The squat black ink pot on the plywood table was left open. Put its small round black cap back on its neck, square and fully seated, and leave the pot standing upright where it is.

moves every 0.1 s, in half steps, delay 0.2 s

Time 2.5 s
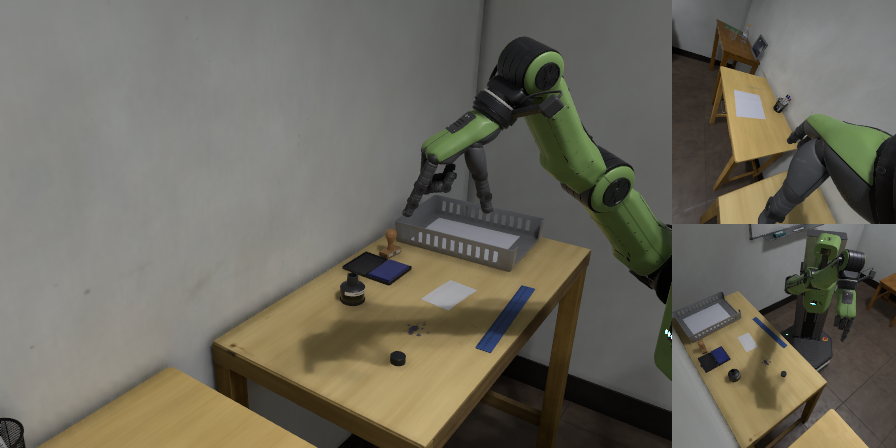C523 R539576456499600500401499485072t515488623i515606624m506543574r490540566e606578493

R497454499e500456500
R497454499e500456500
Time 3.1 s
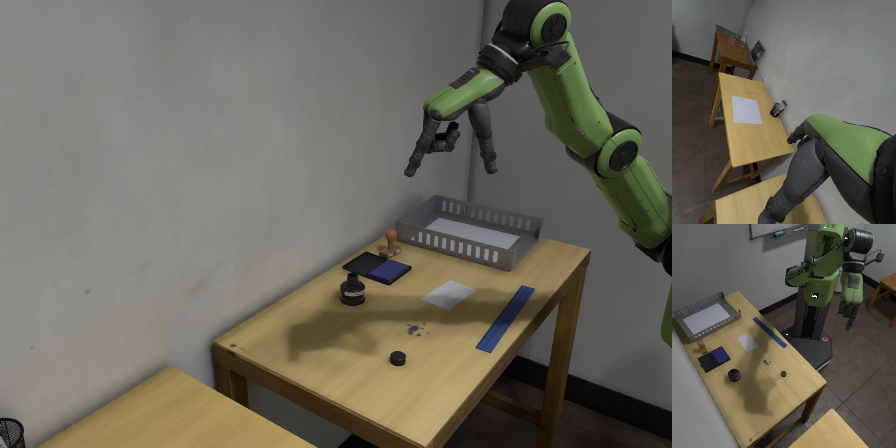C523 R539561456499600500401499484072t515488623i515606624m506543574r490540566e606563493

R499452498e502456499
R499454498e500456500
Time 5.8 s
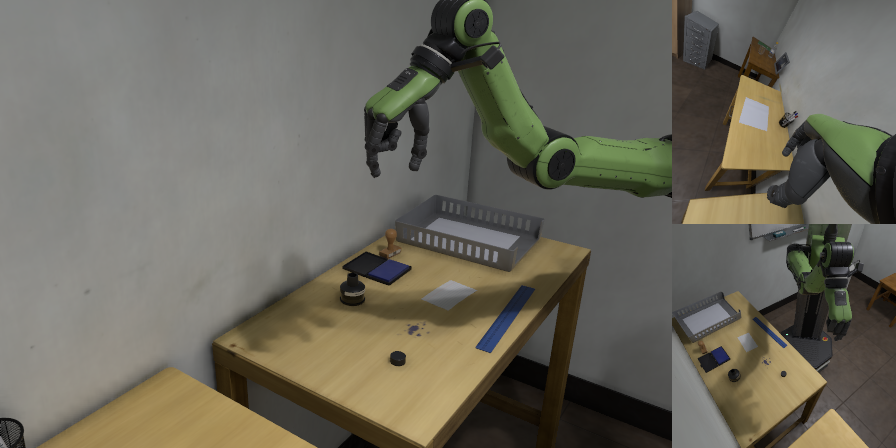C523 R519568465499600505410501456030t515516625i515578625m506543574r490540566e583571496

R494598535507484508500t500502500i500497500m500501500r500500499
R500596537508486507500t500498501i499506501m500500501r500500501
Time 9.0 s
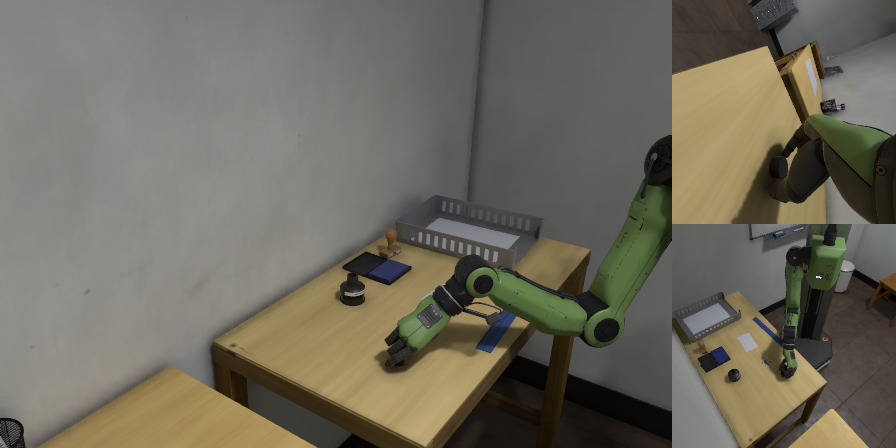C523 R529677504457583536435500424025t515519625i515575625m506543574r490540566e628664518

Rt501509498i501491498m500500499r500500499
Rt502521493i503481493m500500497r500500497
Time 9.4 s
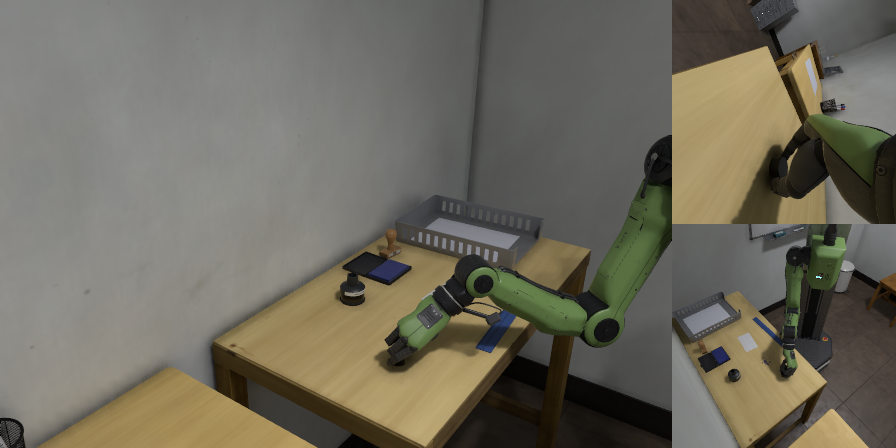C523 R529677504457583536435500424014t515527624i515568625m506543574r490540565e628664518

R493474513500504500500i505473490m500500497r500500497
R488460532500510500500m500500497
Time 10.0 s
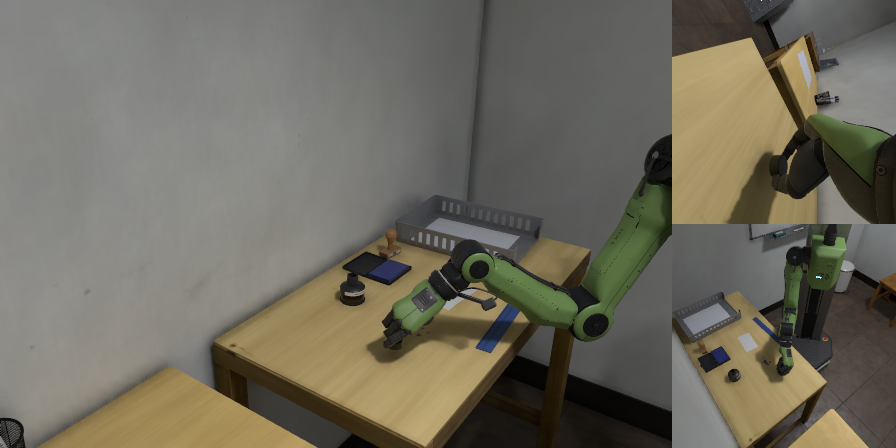C523 R526669511460583539430500428011t516529624i516567625m506543568r490540560e623662522

R465468586500526500500m500500497r500501498
R466472587500526500500
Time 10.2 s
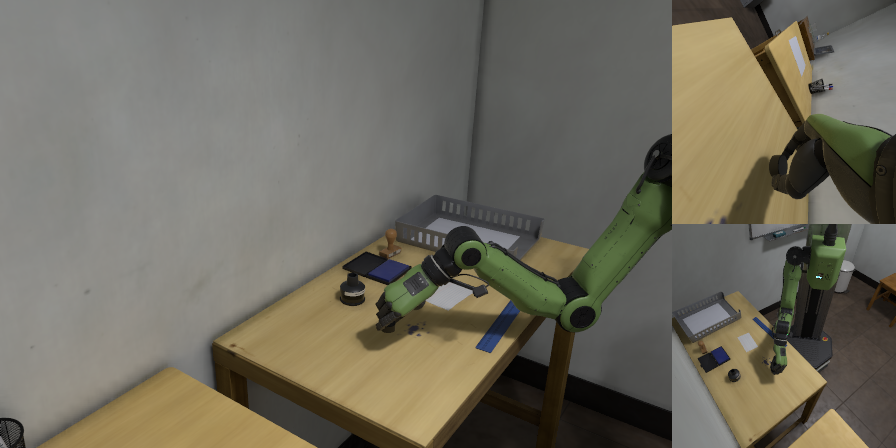C523 R523665519464583542424500435011t515529624i516567625m506543566r490541558e618660528

R467476589500526500500
R467478589500526500500m500501499r500502499
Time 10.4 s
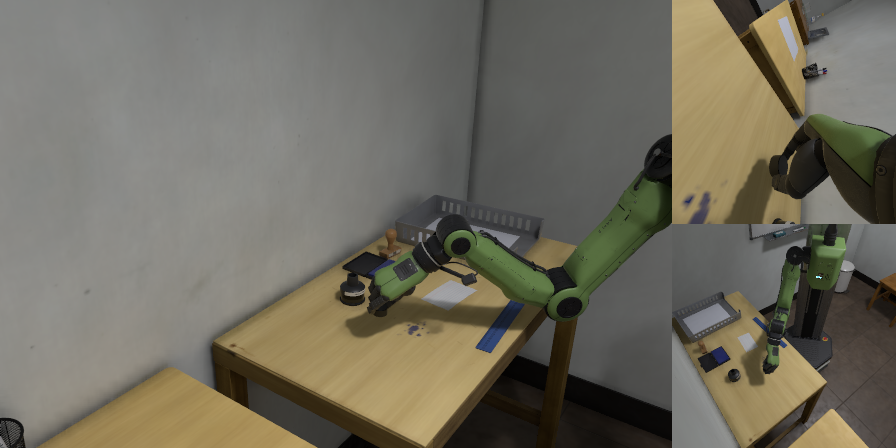C523 R519662529468583546418500443011t515529624i515567625m506543565r490541557e614657534

R467482589500524500500
R466488587501522502500
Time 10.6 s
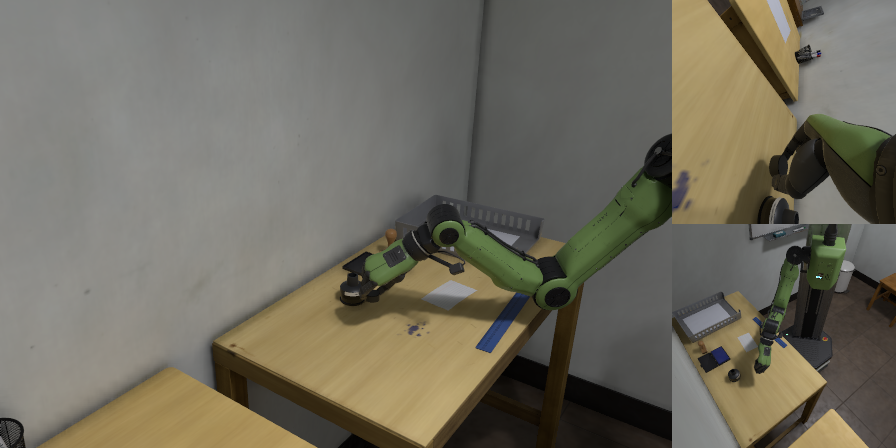C523 R516659538473583549412500452011t515529624i515567625m506543564r490541556e610654540

R470496581501520502500
R475502566500516500500
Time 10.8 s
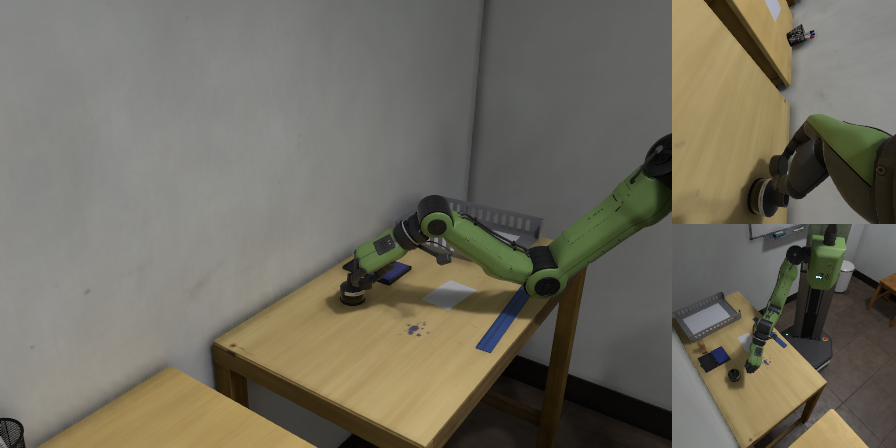C523 R512657548478583551408500461012t515529624i515567625m506544563r490543556e607650545

R483508548500510500500
R492510530501506502500
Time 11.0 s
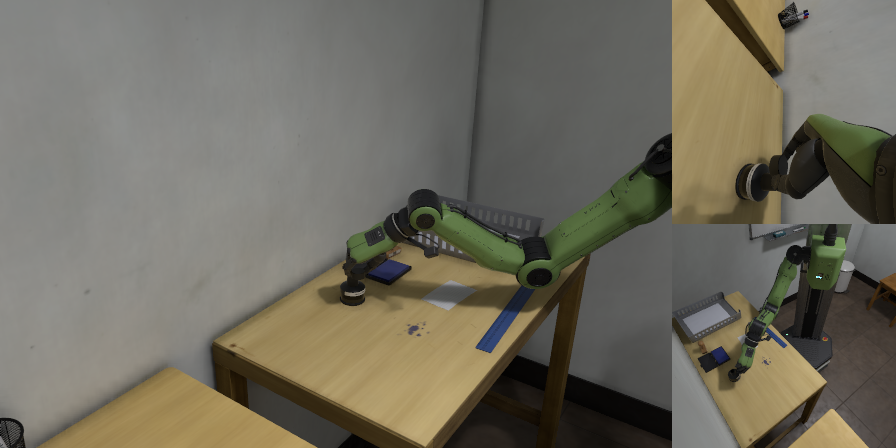C523 R509657557482583553405500468012t515529624i515567625m506544563r490543556e604647549

hold
hold
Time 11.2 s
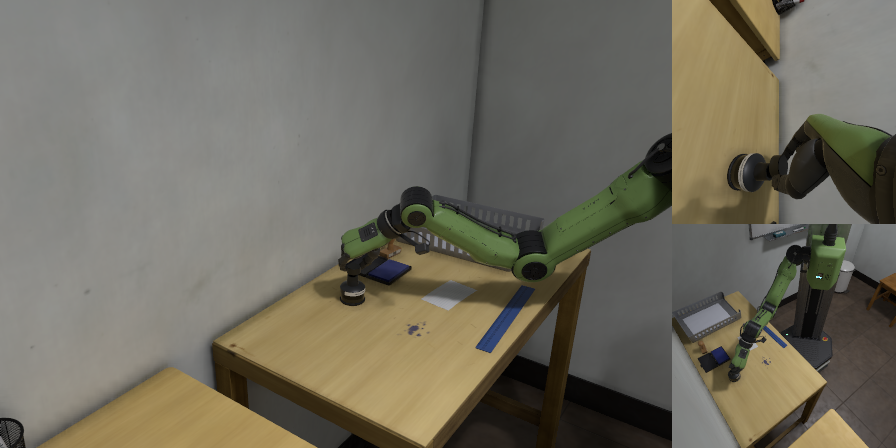C523 R506658564485583554404500473012t515529624i515567625m506544563r490543556e603645552

R500500500
hold
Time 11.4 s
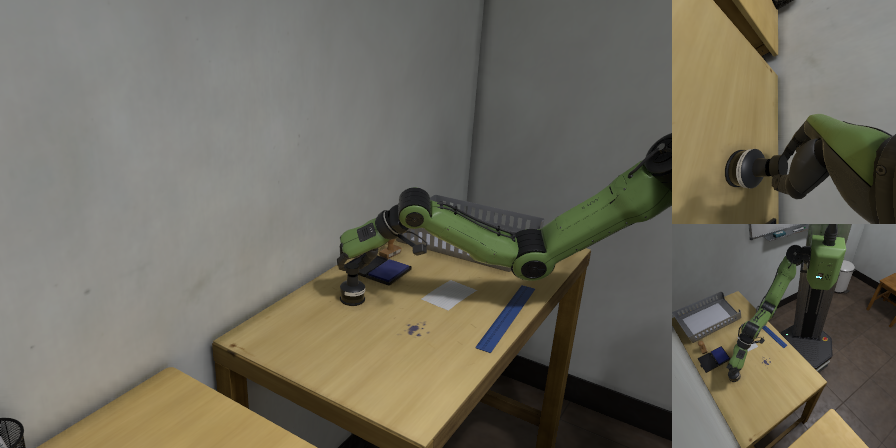C523 R506658564485583554404500473012t515529624i515567625m506544563r490543556e603645552

R500504500
R501508502
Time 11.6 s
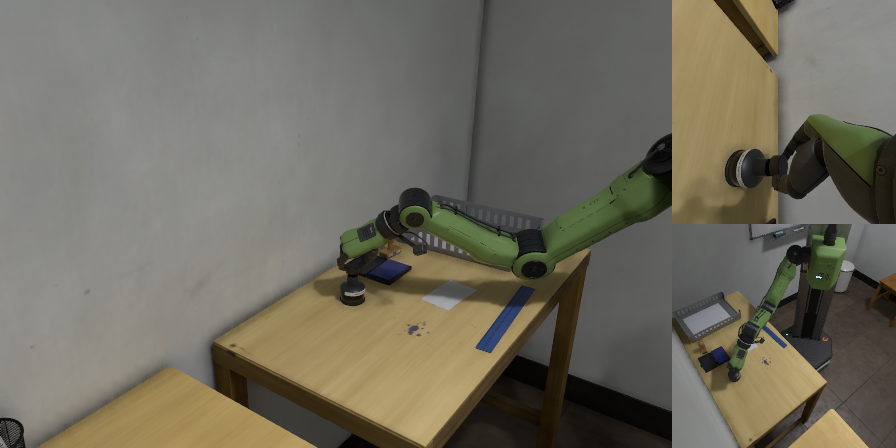C523 R506658564485583554404500473012t515529624i515567625m506544563r490543556e603645552

R503514501
R503514501
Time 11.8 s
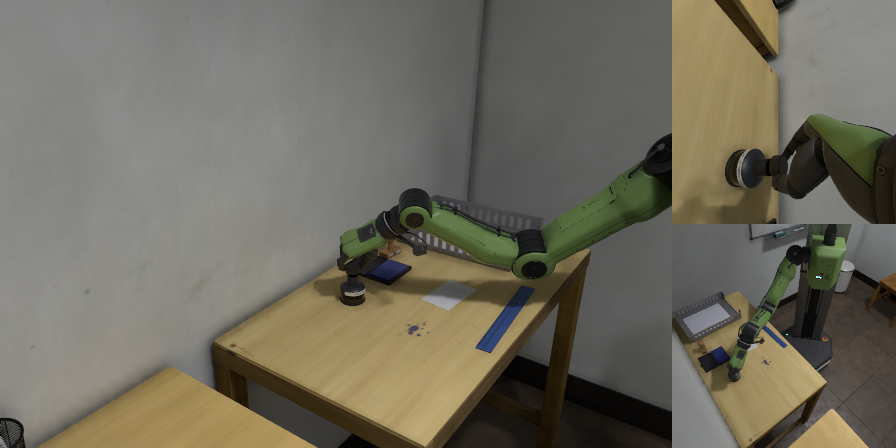C523 R506659565485583554404500473012t515529624i515567625m506544563r490543556e603645552

R500516500
R500518500500498500500
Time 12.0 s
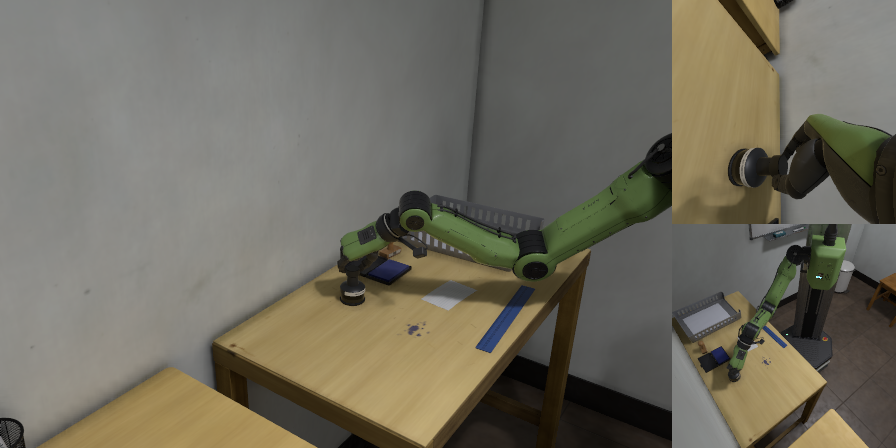C523 R507660565485583554404500473012t515529624i515567625m506544563r490543556e604645552

R499518498
R499518498
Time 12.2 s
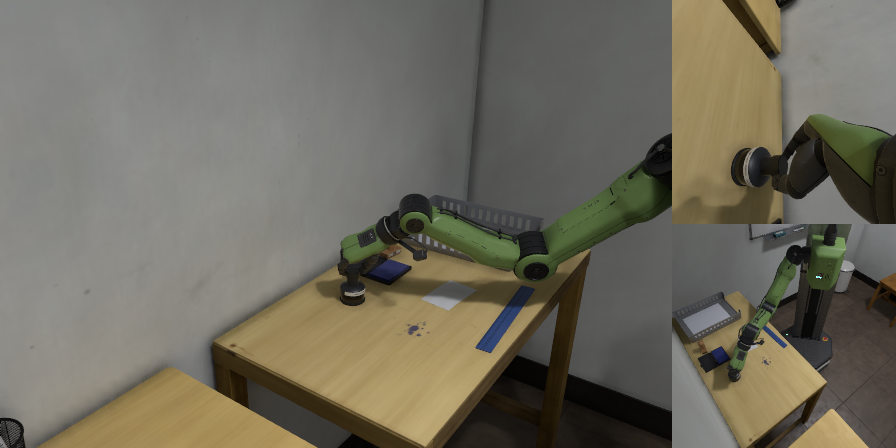C523 R507662565485583554404500473012t515529624i515567625m506544563r490543556e604646552

R502518499
R502520499
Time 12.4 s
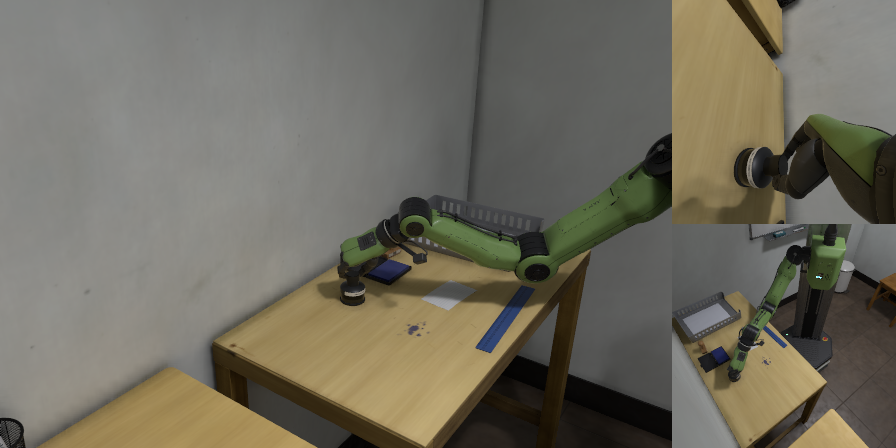C523 R506664565484583554404499472011t514529624i515566625m506544563r490543556e605646552

R501522502
hold
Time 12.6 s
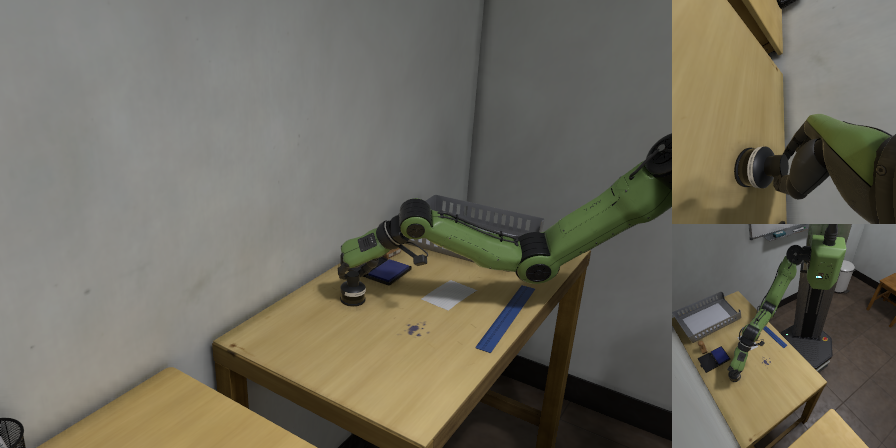C523 R506664565483583554404499472011t513529624i515566625m506544563r490543556e605647552

R500512500500500496500
R500504500
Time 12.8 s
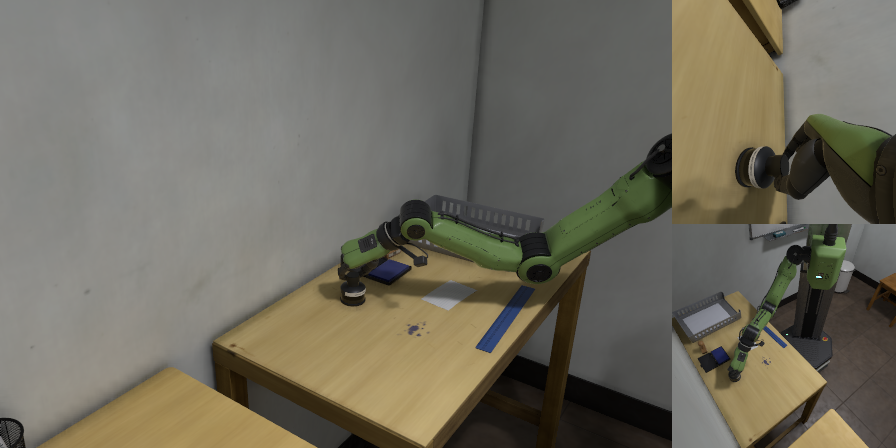C523 R506665565483583554404498472010t512530623i515566624m506544563r490543556e606647552

R500496500t507527490i505474490m500501500
R500490500
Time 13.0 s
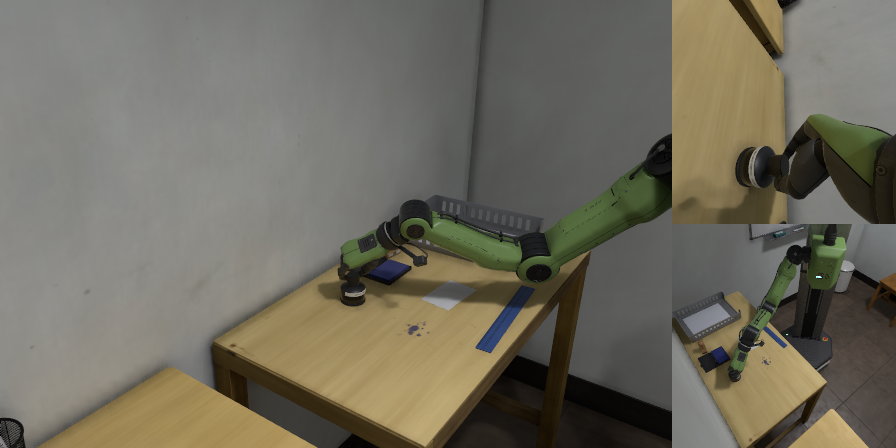C523 R506665565484583554404499472010t512530623i515566624m506544563r490543556e605647552

R502490499
R502494499500500500500
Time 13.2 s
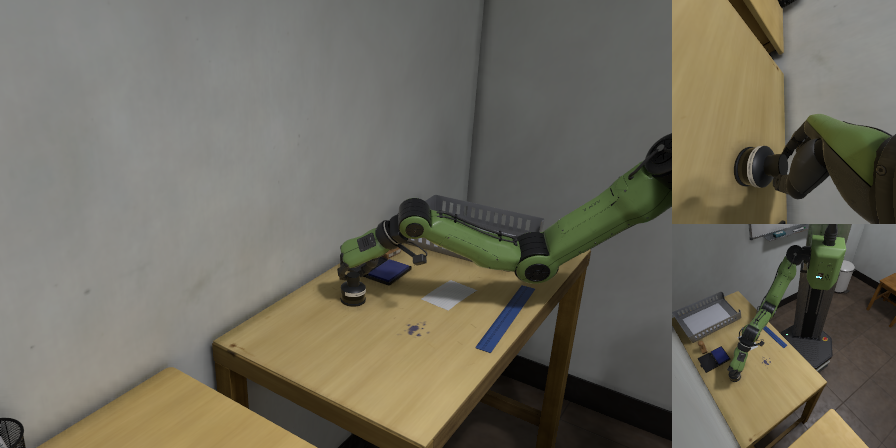C523 R506664565484583554404500472011t515530624i519566625m506545563r490543556e605646552

hold
hold
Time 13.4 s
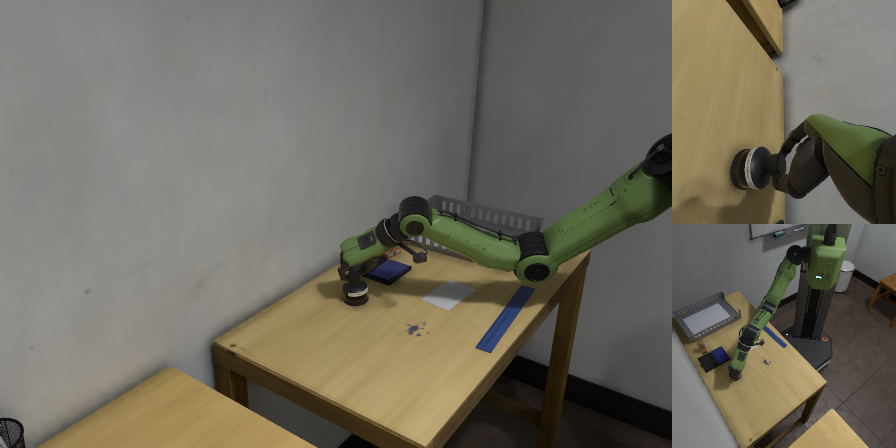C523 R507663565484583554404500472010t514530624i522566625m506545563r490543556e605646552

R500504500
R500508500t505520493i497478492
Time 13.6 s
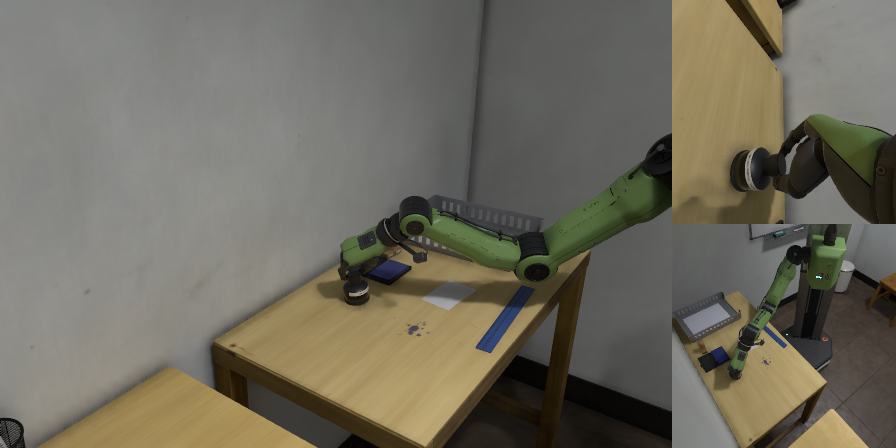C523 R507663565484583554404500472010t514530624i522566625m506545563r490543556e605646552

Rt502507498i498493498
Rt500499500i501501500
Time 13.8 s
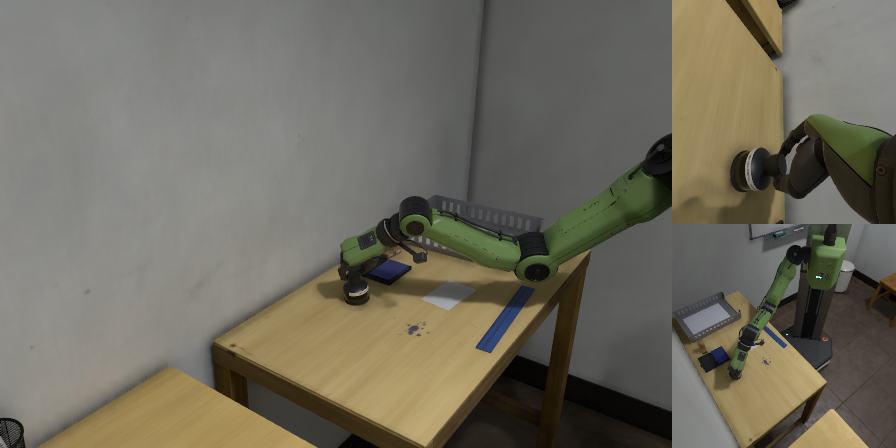C523 R506663565484583554404499472010t513530624i521565625m506545563r490543556e605646552

Rt500499500i504502501
Rt500498500i502503501
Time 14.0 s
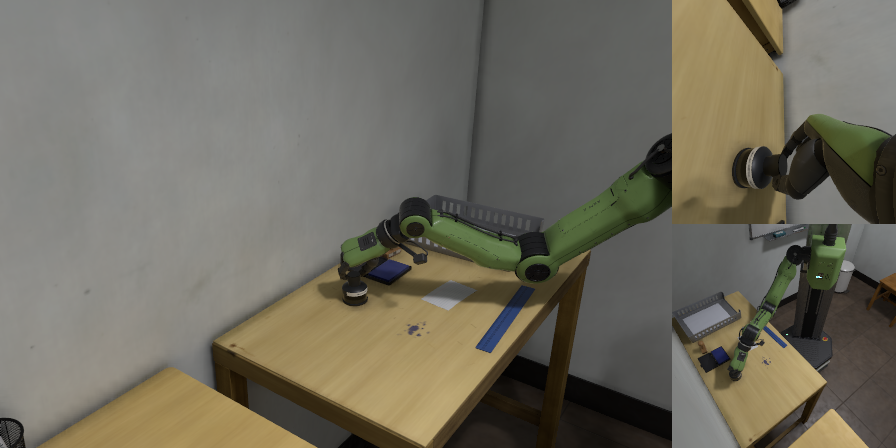C523 R507664565484583554404500472012t514528624i519566625m506545563r490543556e605646552

Rt500497500i502504500
R500500500t500491500i498508500m500499505r500498504
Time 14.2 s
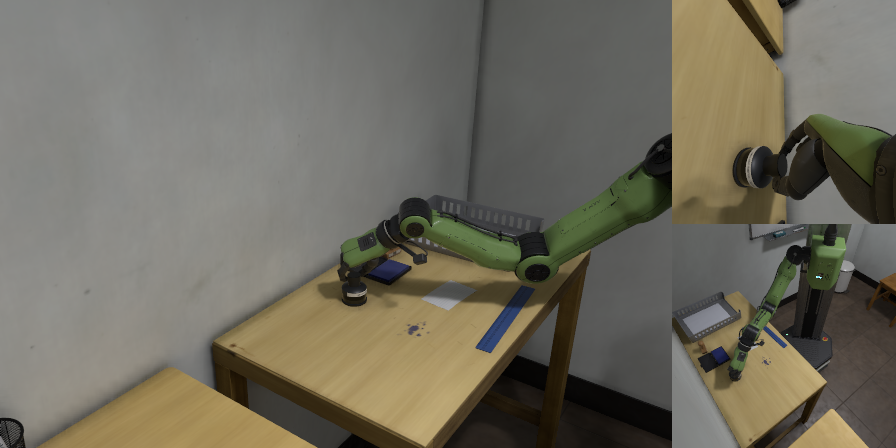C523 R507664565484583554404500472015t514527624i521568626m506545563r490543556e605646552

Rt501492500i496506500m500498507r500497506
Ri495503500m500498508r500498507
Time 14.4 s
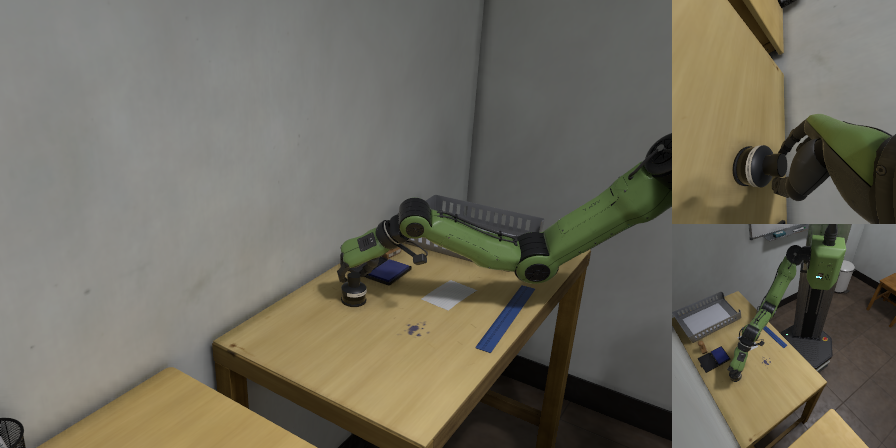C523 R507664565484583554404500472020t514524624i522572626m506545564r490543557e605646552

Ri496500500m500500506r500499506
R500496500t500495501i497504500
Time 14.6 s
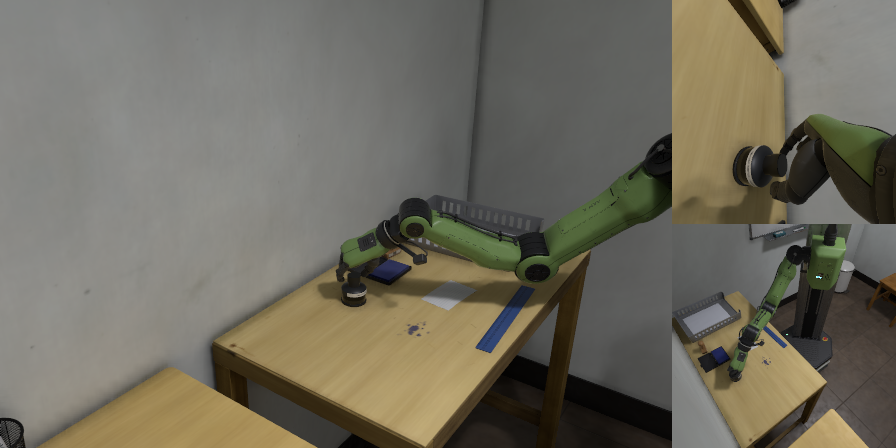C523 R506664565484583554404500472025t515519624i518575626m506543570r490541561e605646552

R502476499500502500500t500487501i498512500r500500502
R506452499t500487500i499513499m500500501r500500501
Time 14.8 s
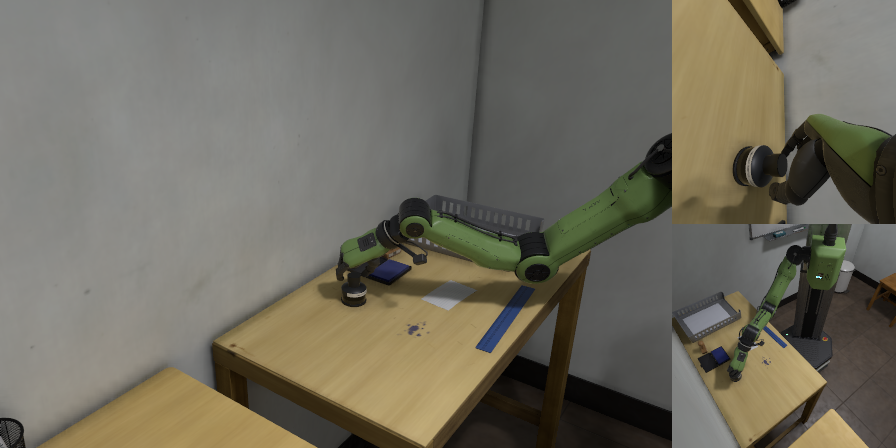C523 R507664565484583554404500472026t515518624i516575626m506543573r490540564e605646552

R516434496500504500500
R528424493500504500500i500503500
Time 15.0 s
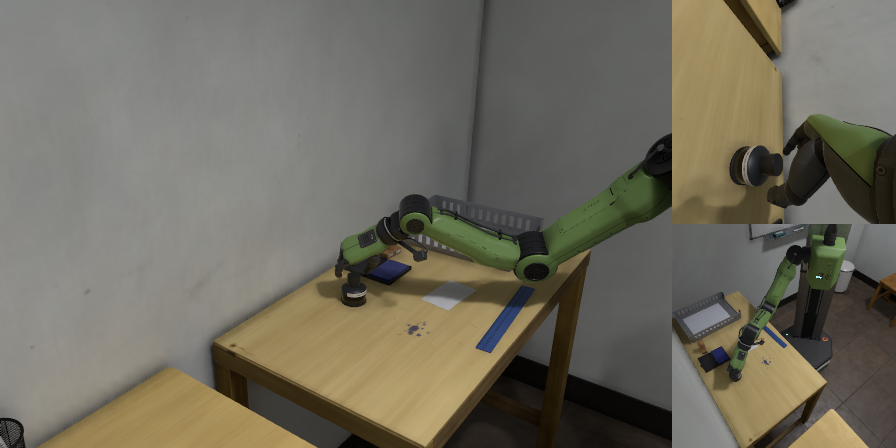C523 R507661565485583554404500473039t515510625i515584626m506544573r490540565e605646552

R541424491500504500500
R549432489499504498500
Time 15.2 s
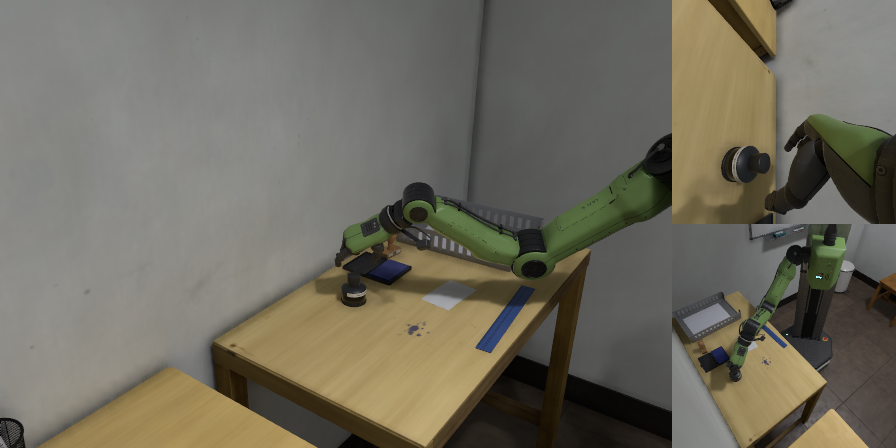C523 R509653564485583554403500474046t515505624i515589625m506544574r490540566e603645553

R549448489499504498500
R541462491
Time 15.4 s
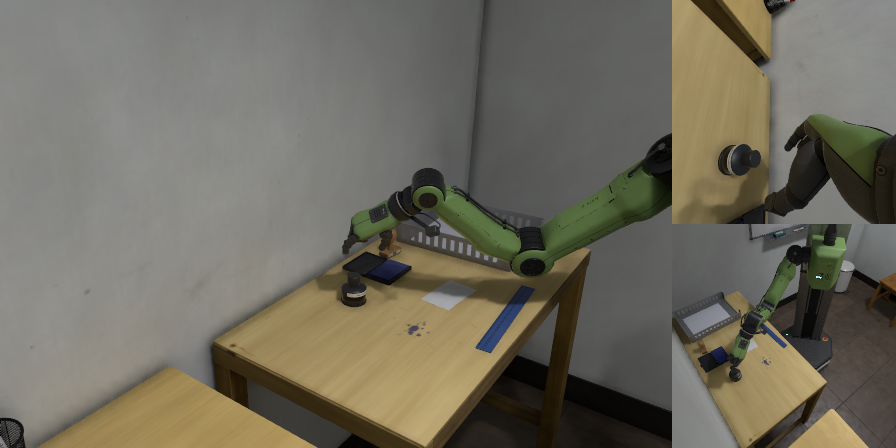C523 R514645563486583554403500476047t515504624i515589626m506544574r490540566e603644553

R523480496500502500500
hold
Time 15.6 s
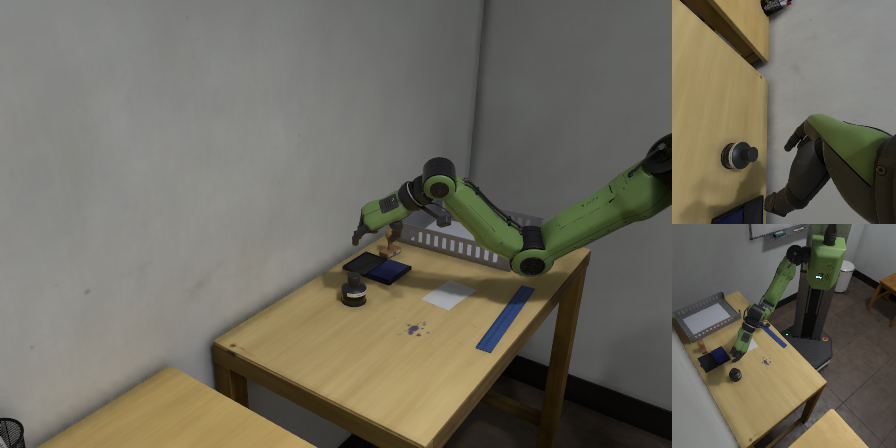C523 R519639561487583555403500477047t515504624i515589626m506544574r490540566e603644554

R500500500
R500500500
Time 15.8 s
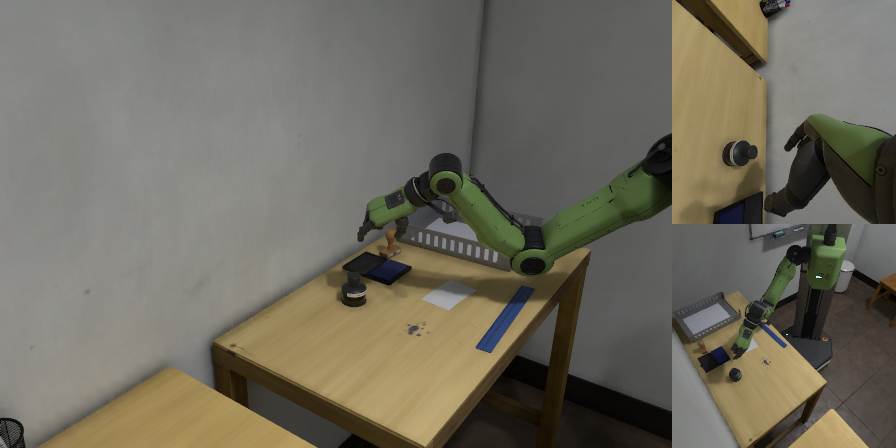C523 R521638561487583555403499478047t515504624i515589626m506544574r490540566e603644555

hold
hold
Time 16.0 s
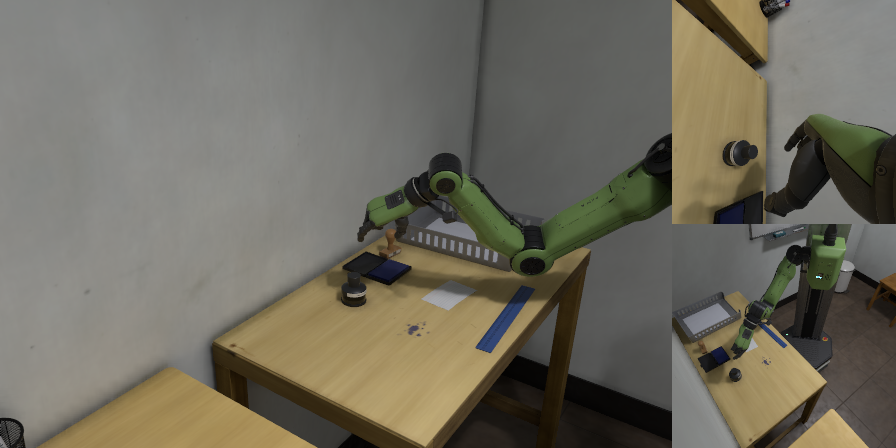C523 R521638561487583555402500478047t515504624i515589626m506544574r490540566e603644555

hold
hold
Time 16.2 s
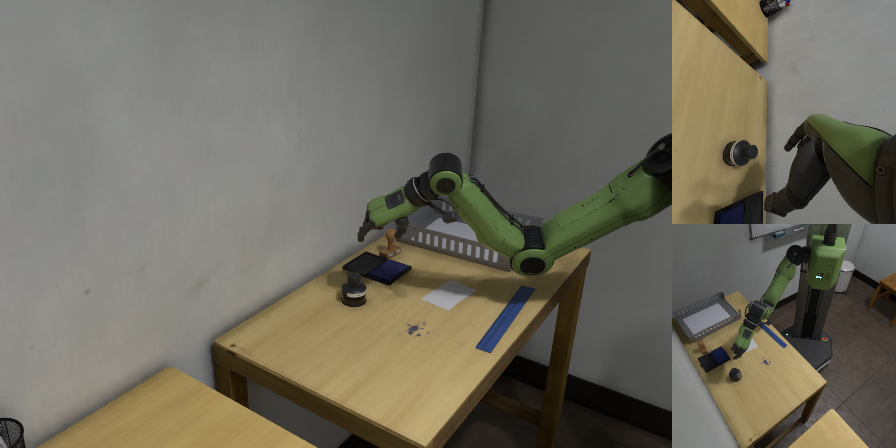C523 R521638561487583555402500478047t515504624i515589626m506544574r490540566e603644555

hold
hold
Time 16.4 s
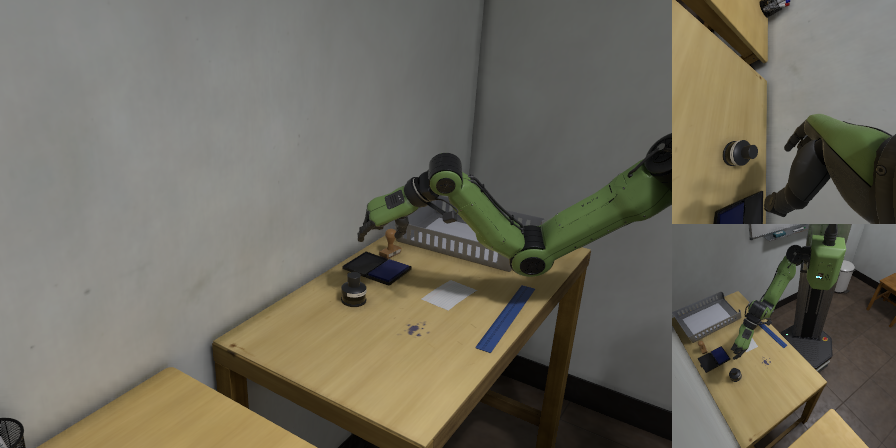C523 R521638561487583555402500478047t515504624i515589626m506544574r490540566e603644555

hold
hold
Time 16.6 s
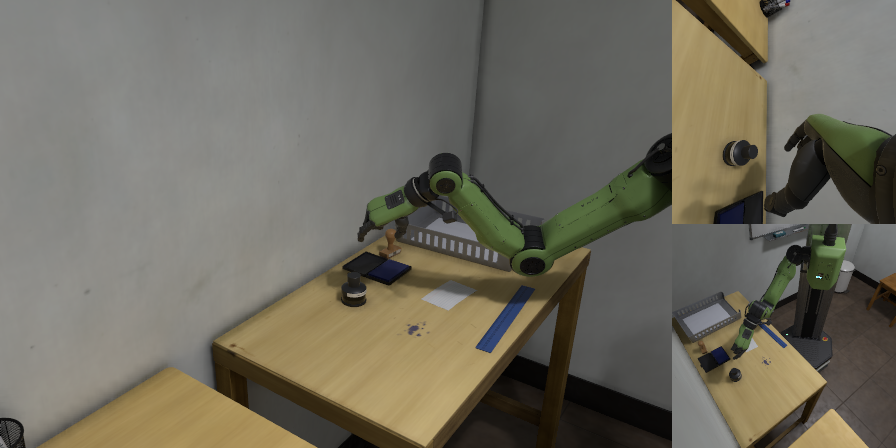C523 R521638561487583555402500478047t515504624i515589626m506544574r490540566e603644555

done
